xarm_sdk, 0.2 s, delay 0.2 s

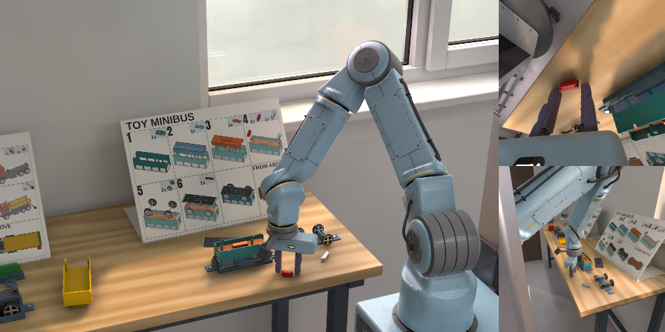R 258 -318 17, 1 -1 -100, 83 -56 1, 32. Camera 876 1131 1016, -32 -85 -43, -94 35 0
arm.set_servo_cartesian([258.4, -317.6, 17.5, 179.4, 0.3, 56.1])
arm.set_gripper_position(374)

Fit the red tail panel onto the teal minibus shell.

arm.set_servo_cartesian([256.9, -316.1, 14.7, 179.4, 0.3, 56.1])
